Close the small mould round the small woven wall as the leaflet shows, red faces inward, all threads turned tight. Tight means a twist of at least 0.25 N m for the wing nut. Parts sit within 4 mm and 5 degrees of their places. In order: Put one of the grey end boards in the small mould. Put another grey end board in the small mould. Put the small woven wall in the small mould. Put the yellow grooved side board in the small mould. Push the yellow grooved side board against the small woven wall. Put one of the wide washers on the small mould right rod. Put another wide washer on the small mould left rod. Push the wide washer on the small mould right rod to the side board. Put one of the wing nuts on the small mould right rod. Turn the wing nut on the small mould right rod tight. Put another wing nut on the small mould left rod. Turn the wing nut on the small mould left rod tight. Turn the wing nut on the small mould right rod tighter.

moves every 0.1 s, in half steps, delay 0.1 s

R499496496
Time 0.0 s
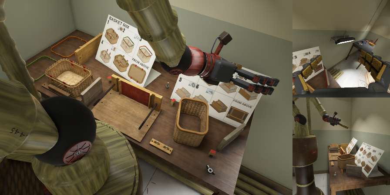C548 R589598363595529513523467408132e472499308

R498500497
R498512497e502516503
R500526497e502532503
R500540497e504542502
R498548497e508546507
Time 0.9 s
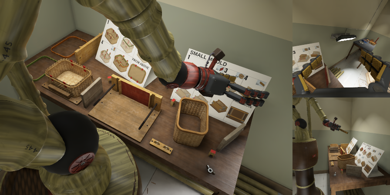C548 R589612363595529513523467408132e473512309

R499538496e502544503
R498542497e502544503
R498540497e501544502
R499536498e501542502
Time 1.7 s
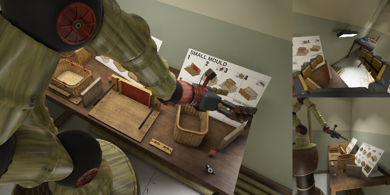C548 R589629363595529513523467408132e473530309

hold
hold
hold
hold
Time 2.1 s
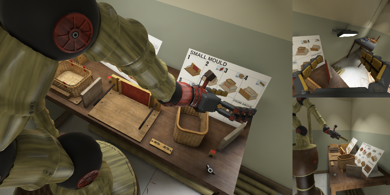C548 R589630363595529513523467408132e472531308

R499502498485494496460
R501506502467486492460
R505512504447478490460
R508514504432472486500
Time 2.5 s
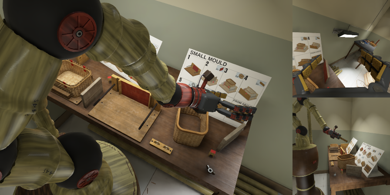C548 R589631364595528514526456414132e474531309

R508516504422470483500
R508516504418468481460
R508518507417466480460
R508518507417466480460
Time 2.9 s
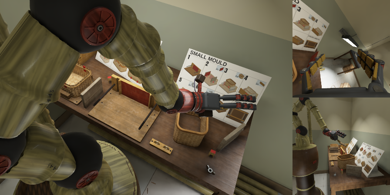C548 R591635365594526520532415459109e479531313

R506518505417466480460
R508520504418466477460
R506522505419466476460
R506522505419466476465
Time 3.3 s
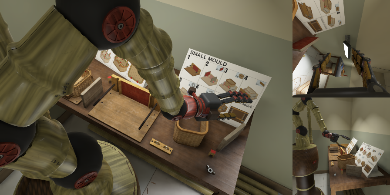C548 R593640367593526528519405525072e486532317

R506520505419466476500
R505520504418466474500
R505522504418466474500
R505524504420464473500
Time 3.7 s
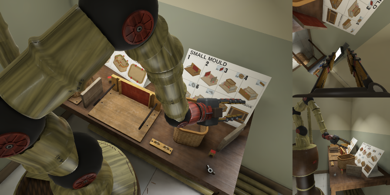C548 R595645369590528535490436577037e492534319

R507524502420464470500
R505524504420462470500
R505524504420462470500
R506522501422462469500
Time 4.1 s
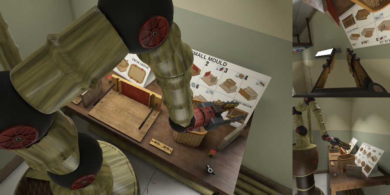C548 R596651370586531541459495591038e497535320

R504524499423460468500
R504524499424460469500
R504526499424460469500
R504526499423458468500
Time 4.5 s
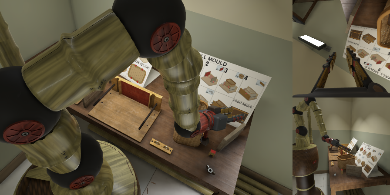C548 R598657371581536545442553561038e502537320

R506526498425456466500
R505526496426454465500
R504528495428454467500
R505526496428454467500
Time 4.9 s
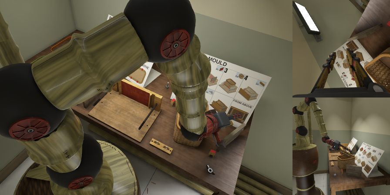C548 R599664371576543548450586502038e506539319

R506526495429452466500
R505528494429450466500
R504526492429450466500
R504526492432448466500
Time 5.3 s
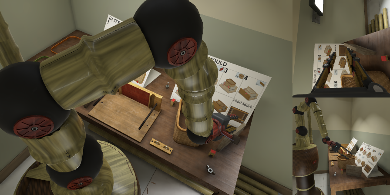C548 R601670370571551549482580443038e509541319

R506526491432446466500
R506526491432446466500
R506524491436446468500
R503524490441450472500
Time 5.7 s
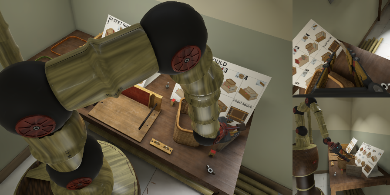C548 R602676369566557549523547414038e511544318

R503526490453460478500
R501524494468472484500
R499514496484486492500
hold
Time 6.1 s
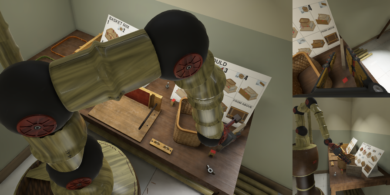C548 R603683368561564546558502419038e512547318

hold
hold
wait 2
R500496497
R499494496
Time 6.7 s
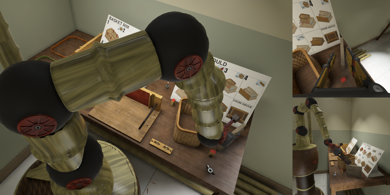C548 R603683367561564546560500420038e512547319

hold
hold
R499496498
hold
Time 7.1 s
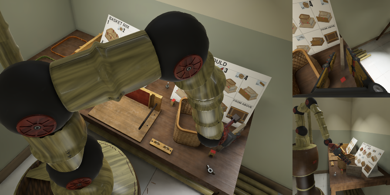C548 R603683367561564546559500420038e512547318

R504502502
R516514508500500497500
R526526511500498497500
R528536514
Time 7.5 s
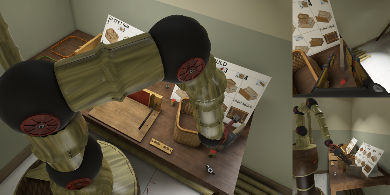C548 R606685369562564546560500420038e514549319

R526536515
R522534516
R517528512
R512522509
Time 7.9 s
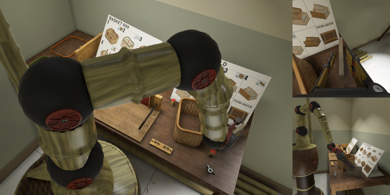C548 R611693372562564546560500420038e521557322

R509514506
R504504502
hold
hold
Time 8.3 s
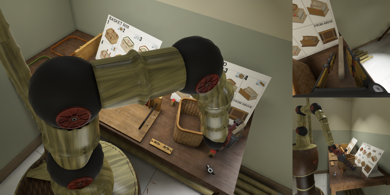C548 R613697374562564546560500420038e524560324

R499496498500500500462
hold
hold
hold
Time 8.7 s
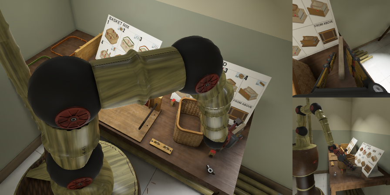C548 R613697374562564546560499420038e524560324

hold
hold
hold
hold
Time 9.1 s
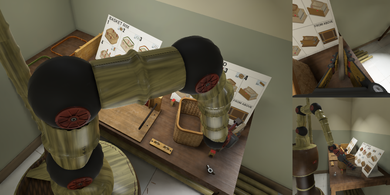C548 R613697374562564546560499420016e524560324

hold
hold
hold
hold
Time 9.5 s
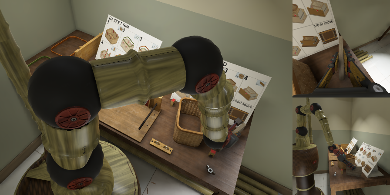C548 R613697374562564546560500420015e524560324

R499474498
R499450498
R499418498
R496402498
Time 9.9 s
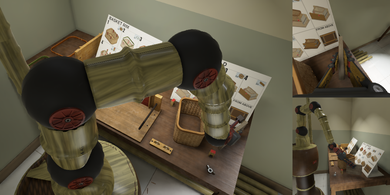C548 R613690374562564546560499420015e522557323

R500386500
R500384500
R502392499
R502408499
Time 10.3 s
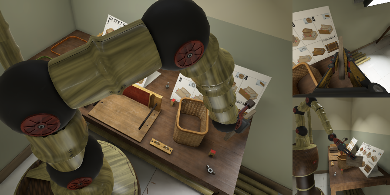C548 R613670374562564546560499420015e511542319

R502432499
R502454499
R499474498
hold
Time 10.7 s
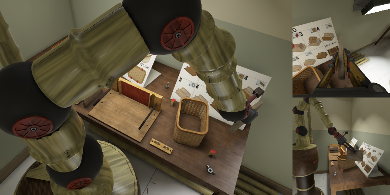C548 R613655374562564546560499420015e505533317

hold
R500496497
hold
B497502500
B492506500
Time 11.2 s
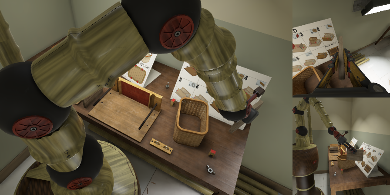C548 R613655374562564546560499420015e505533317

B487510500
B482513500
B476517501
B471521501
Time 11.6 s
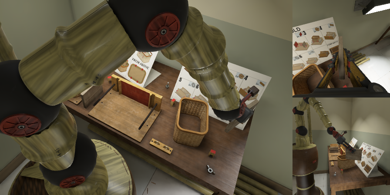C548 R607655374562564546560499420015e498532318

B467525500
B463528500
B459530501
B456532501
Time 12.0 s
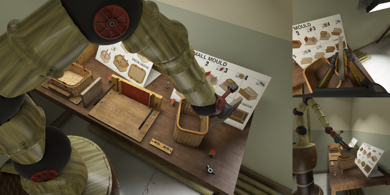C548 R590655378562564546560499420015e481532321

B453535501
B451537500
B449537500
B449538501
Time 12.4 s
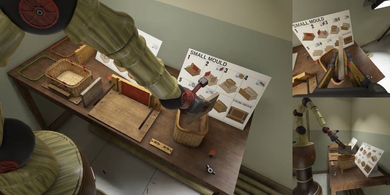C548 R566655382562564546560499420015e457532325

B448538501
B448538501
B449538501
B451537501
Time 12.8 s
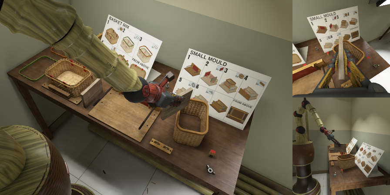C548 R538655388561564546561499420015e430533330

B453535500
B455533500
B458531501
B462528501
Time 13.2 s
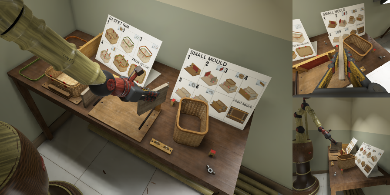C548 R516655392562564546561499420015e405533335

B466525501
B470522500
B475518500
B481515500
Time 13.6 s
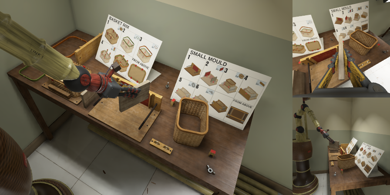C548 R494655396561564546561499421015e387533338

B486511500
B491507500
hold
hold
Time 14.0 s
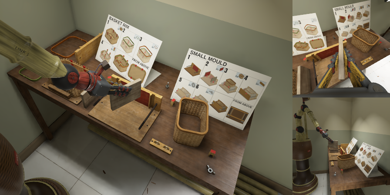C548 R486655397561564546561499421015e379533339

hold
hold
hold
R520502500500486500500
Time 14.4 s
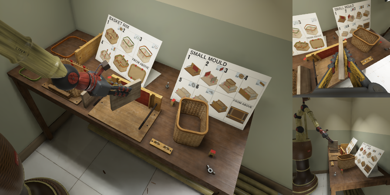C548 R487655397561564546561499421015e378533339

R547512502500472500500
R570528507501462502500e610534500
R578534507503458500500e608558494
R564550502503460500500
